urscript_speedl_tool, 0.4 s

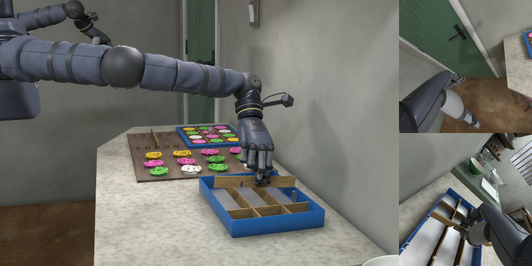R 136 362 1029, -6 100 -4, 19 -3 -98, 0, tips 14 39 124, 23 53 125, 6 54 125, -10 43 56, -22 42 51. L -390 171 1908, 0 100 0, -68 0 -73, 96, tips 15 12 123, 21 -106 124, 4 -106 125, -13 -107 122, -28 -104 102. Base. Camera 436, 0 24 97, 100 0 0

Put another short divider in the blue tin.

speedl(in_tool([0.001, 0.002, 0.018, -0.01, 0.09, 0.00]), a=5) # right
rq_move(254) # right
set_thumb([0.000, 0.000, 0.000]) # right
set_index([0.000, 0.000, 0.000]) # right
set_middle([0.000, 0.000, 0.000]) # right
set_ring([0.000, 0.000, 0.000]) # right
set_little([0.000, 0.000, 0.000]) # right
speedl(in_tool([0.000, 0.000, 0.000, 0.00, 0.00, 0.00]), a=5) # left
rq_move(0) # left
set_thumb([0.000, 0.000, 0.000]) # left
set_index([0.000, 0.000, 0.000]) # left
set_middle([0.000, 0.000, 0.000]) # left
set_ring([0.000, 0.000, 0.000]) # left
set_little([0.000, 0.000, 0.000]) # left
set_base([0.000, 0.000, 0.000])
